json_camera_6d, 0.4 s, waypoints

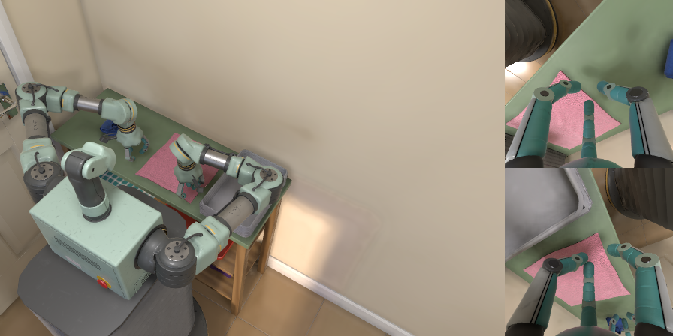R -220 65 1585, -5 52 85, -100 -2 -5, 24, tips 0 -10 147, 34 20 147, -9 5 146. L -440 -57 1675, -5 55 83, -76 -56 33, 30, tips 0 23 146, 19 -11 147, -20 -11 146. Base. Camera 1388, 7 -61 -79
{"right": {"position": [-0.220, 0.065, 1.585], "rotation": [0.009, 0.852, -0.524, -0.999, -0.017, -0.046], "gripper": 0.024, "thumb": [0.000, -0.010, 0.147], "index": [0.034, 0.020, 0.147], "middle": [-0.009, 0.005, 0.146]}, "left": {"position": [-0.440, -0.057, 1.675], "rotation": [-0.650, 0.614, -0.447, -0.758, -0.562, 0.330], "gripper": 0.030, "thumb": [0.000, 0.023, 0.146], "index": [0.019, -0.011, 0.147], "middle": [-0.020, -0.011, 0.146]}, "base": [0.000, 0.000, 0.000]}

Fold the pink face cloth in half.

{"right": {"position": [-0.228, 0.075, 1.602], "rotation": [-0.005, 0.841, -0.540, -1.000, -0.016, -0.016], "gripper": 0.023, "thumb": [0.000, -0.011, 0.147], "index": [0.034, 0.020, 0.147], "middle": [-0.009, 0.005, 0.147]}, "left": {"position": [-0.414, -0.018, 1.655], "rotation": [-0.866, 0.405, -0.292, -0.499, -0.733, 0.462], "gripper": 0.030, "thumb": [0.000, 0.022, 0.147], "index": [0.019, -0.011, 0.147], "middle": [-0.020, -0.012, 0.146]}, "base": [0.000, 0.000, 0.000]}
